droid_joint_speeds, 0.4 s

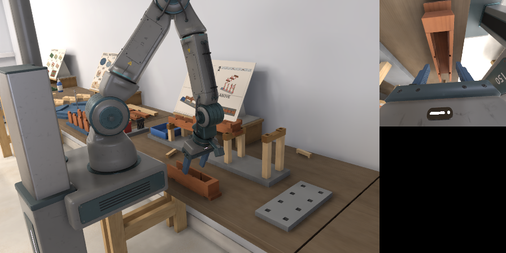R joints 16 31 -23 143 56 38 0, 304 -95 76, 1 40 -92, -100 4 0, 66. Torso joints 577. Base. Camera -329 -837 548, 61 73 -32, 75 -66 -5

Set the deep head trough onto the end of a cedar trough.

[0.03, 0.05, 0.04, 0.00, 0.06, -0.03, -0.06, 0.40, 0.000, 0.000, 0.000, 0.000]
